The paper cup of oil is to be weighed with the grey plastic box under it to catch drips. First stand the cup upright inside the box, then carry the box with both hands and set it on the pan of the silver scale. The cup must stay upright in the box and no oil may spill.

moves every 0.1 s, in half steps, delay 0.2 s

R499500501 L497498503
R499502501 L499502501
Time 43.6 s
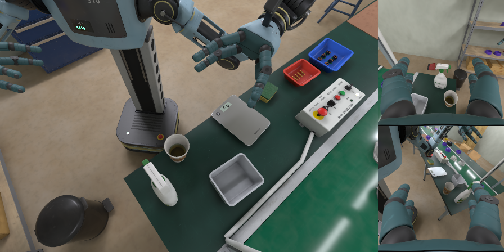C564 R406586328592539510523470407112t519434631i519566631m481566631r481434631e322615370 L521570308436527428424497565112t519566631i519434631m481434631r481566631e543621384

R498512504e500512500 L500510503e500512500
R498526504e500526500 L500524503e500526500
R498540504e500542500 L498540504e500540500
R499552501e501552501 L497552503e499552501
R499562501e500558506 L499562501e494560503
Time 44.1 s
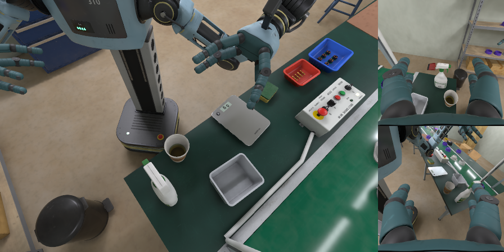C564 R406588329592539510523470407112t519434631i519566631m481566631r481434631e322617370 L521572308437527428424497565112t519566631i519434631m481434631r481566631e542622384

R499560501e498556504 L499560501e496558501
R497556503e500554503 L499556501e499556501
R498554504e500554500 L498552504e500554500
R500554503e500554500 L498552504e500554500
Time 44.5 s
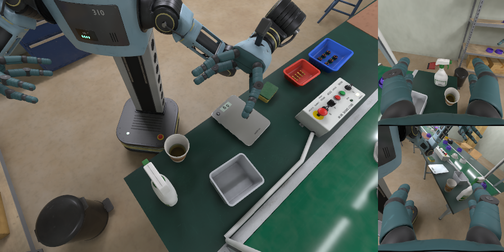C564 R406596328592539510523470407112t519434631i519566631m481566631r481434631e322625370 L521580308437527428424497565112t519566631i519434631m481434631r481566631e542632385

R500550503e501552499 L498550504e501552499
R499550501e501552499 L499550501e501552499
R499552501e501554499 L499550501e501552499
R499552501e500554500 L499552501e501552499
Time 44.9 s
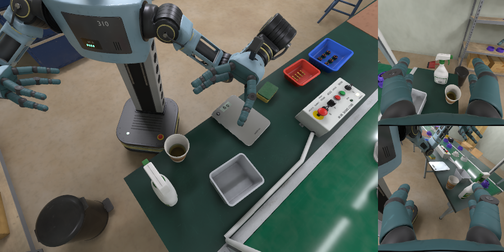C564 R406606328592539510523470407112t519434631i519566631m481566631r481434631e321634370 L521591308437527428424497565112t519566631i519434631m481434631r481566631e542641385

R497552503e500554500 L497550503e503552500
R497552503e500554500 L497550503e503552500
R497554503e500554500 L498552504e500554500
R500552503e501554499 L500552503e500554500
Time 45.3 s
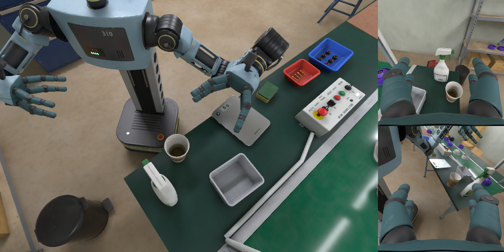C564 R406615328592539510523470407112t519434631i519566631m481566631r481434631e321643370 L521599308437527428424497565112t519566631i519434631m481434631r481566631e542650384

R500550503e501552499 L500550503e500552500
R500544503e502548496 L499544501e504546499
R499534501e502542493 L499532501e507536496
L499518501
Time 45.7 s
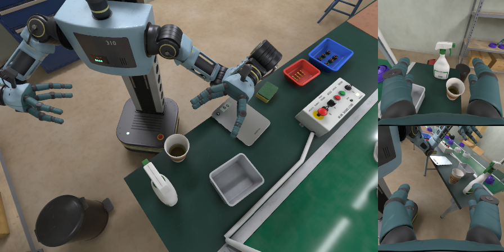C564 R406624328592539510523470407112t519434631i519566631m481566631r481434631e322652370 L521608308437527428424497565112t519566631i519434631m481434631r481566631e542658385

hold
hold
hold
L493512504503502494500t500496500i500504500m500504500r500496500
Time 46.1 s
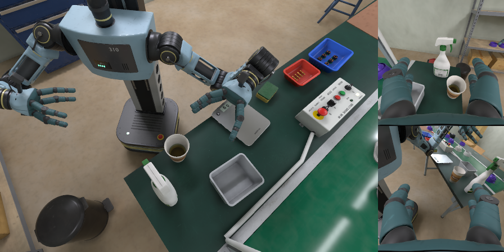C564 R406628328592539510523470407112t519434631i519566631m481566631r481434631e322657369 L521612308436527428424497565112t519566631i519434631m481434631r481566631e543663384

L487526507507506490500t500493502i500511503m500511503r500489503
L477546511513512482500t500497500i500503500m500503500r500497500
L469562513519516476500t500492502i500512503m500512503r500488503
L463574516522518471500t500502499i500498499m500498499r500502499
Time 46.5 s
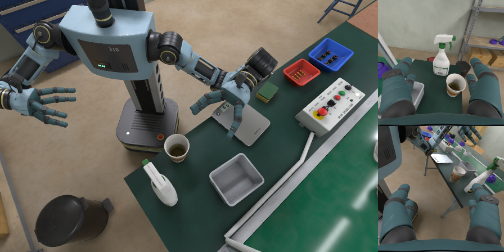C564 R406628328592539510523470407112t519434631i519566631m481566631r481434631e322657369 L520615308436531429425498566105t519561632i519440632m481440632r481560632e543663384

L460582516525520468500t500502499
L458586517526520467500i500494498m500494498r500506498
L458586517526522467500
L460582516525520468500
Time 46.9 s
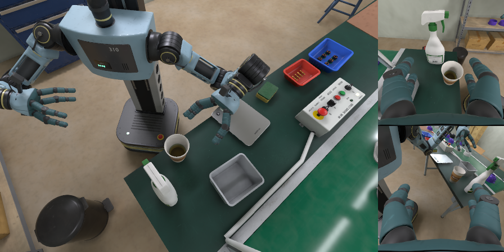C564 R406628328592539510523470407112t519434631i519566631m481566631r481434631e322657369 L514628311436549441432500574105t519561632i519440632m481440632r481560632e543663386

L463576516523520470500
L470562512519516476500
L477544511515512483500
L487526507507506490500
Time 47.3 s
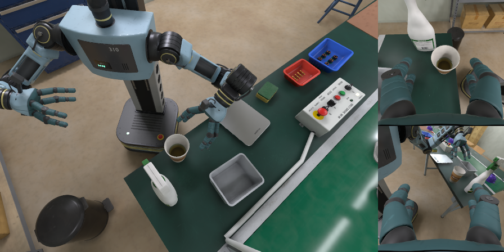C564 R406628328592539510523470407112t519434631i519566631m481566631r481434631e322657369 L508642313441568456441501581107t519562631i519438631m481438631r481562631e544661388

hold
hold
hold
hold
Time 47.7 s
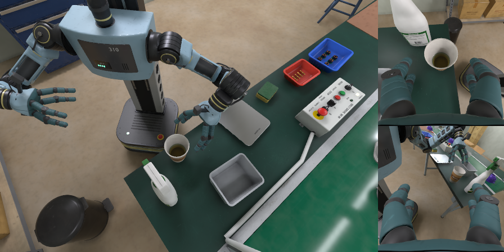C564 R406628328592539510523470407112t519434631i519566631m481566631r481434631e322657369 L506647314443573462445500583107t519562631i519438631m481438631r481562631e545660389

hold
hold
L497496503
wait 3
L492510497t500497500i500503500m500503500r500497500
L480524491t500497501i500505501m500505501r500495501
L471540484501500499500t500498500i500503500m500503500r500497500
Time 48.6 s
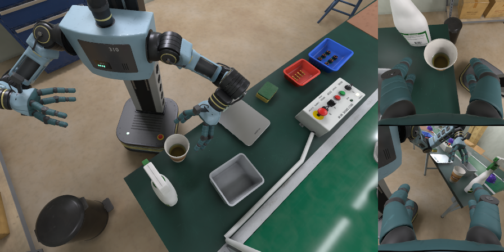C564 R406628328592539510523470407112t519434631i519566631m481566631r481434631e322657369 L506646314443573462445500583107t519562631i519438631m481438631r481562631e545660389

L464550479t500497501i500504501m500504501r500496501
L462552478t500497499i500503499m500503499r500497499
L464548479t500497499i500503499m500503499r500497499
L469540482t500497499i500503499m500503499r500497499
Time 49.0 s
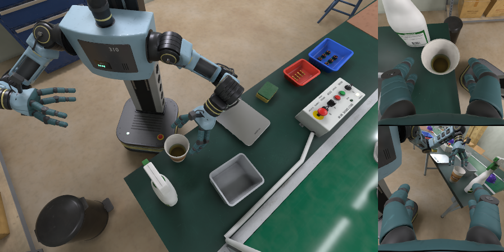C564 R406628328592539510523470407112t519434631i519566631m481566631r481434631e322657369 L502652312443573462445500583100t519558632i519442632m481442632r481558632e545661389

L475530488t500497501i500504501m500504501r500496501e501498501
L485518493t500499500i500501500m500501500r500499500
hold
hold
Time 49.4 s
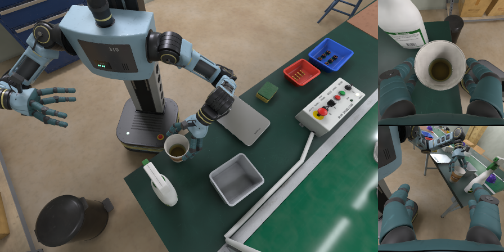C564 R406628328592539510523470407112t519434631i519566631m481566631r481434631e322657369 L496659308444574463445500583092t519554631i519446631m481446631r481554631e544662389

Lt500495500i500504500m500504500r500496500
hold
Lt500495500i500499500m500504500r500496500
Lt500495500i500498500m500504500r500496500
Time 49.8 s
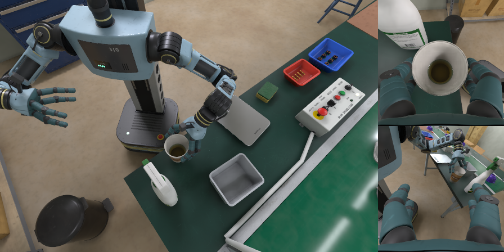C564 R406628328592539510523470407112t519434631i519566631m481566631r481434631e322657369 L495660308444574462445500583090t519553631i519447631m481447631r481553631e544662390

Lt500501500m500504500r500496500
Lt500501500m500504500r500496500
Lm500504500r500496500
Lm500504500r500496500
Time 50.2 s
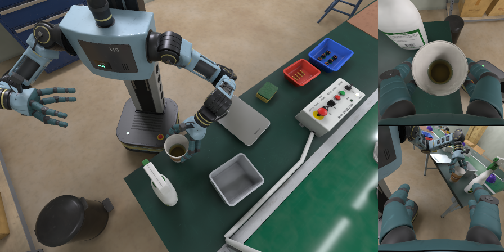C564 R406628328592539510523470407112t519434631i519566631m481566631r481434631e322657369 L495660308444573462445500583086t519548631i519446631m481452631r481548631e544662390

Lm500504500r500496500
Lm500504500r500496500
Lm500504500r500496500
Lm500499500r500495500
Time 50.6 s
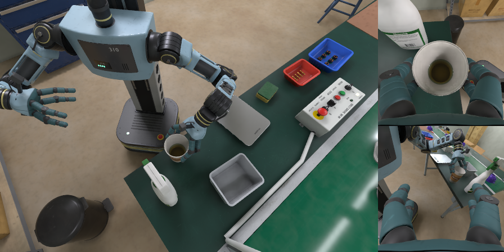C564 R406628328592539510523470407112t519434631i519566631m481566631r481434631e322657369 L495660308444573462445500583087t519550631i519446631m481456631r481544631e544662390

Lt500497500i500505501m500504500r500496500
Lt500494501i500509502m500508500r500492500
Li500508501
Lt500494500i500507500m500509499r500492499
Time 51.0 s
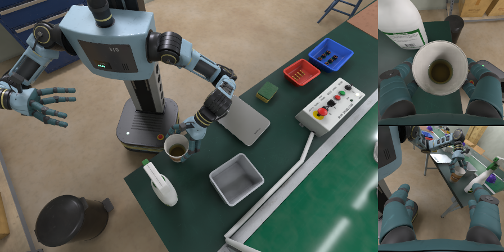C564 R406628328592539510523470407112t519434631i519566631m481566631r481434631e322657369 L495660308444573462445500583086t519549631i519447631m481457631r481541631e544662390

hold
Lm500508500
Li500504501r500493500
hold
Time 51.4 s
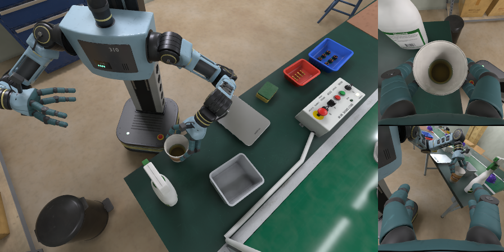C564 R406628328592539510523470407112t519434631i519566631m481566631r481434631e322657369 L495660308444573462445500583080t519547631i519450632m481459631r481540631e544662390

hold
L500486503
L500468503
L501444501
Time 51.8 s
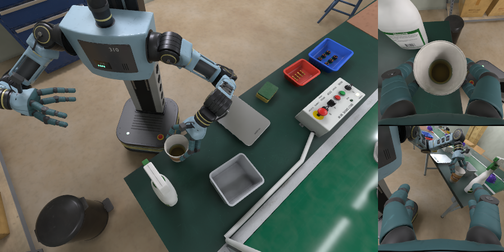C564 R406628328592539510523470407112t519434631i519566631m481566631r481434631e322657369 L495660308444573462445500583079t519546631i519451632m481459631r481539631e544662390

L503424500
L511408495500494500500
L523402489500488500500
L542406480499478501500
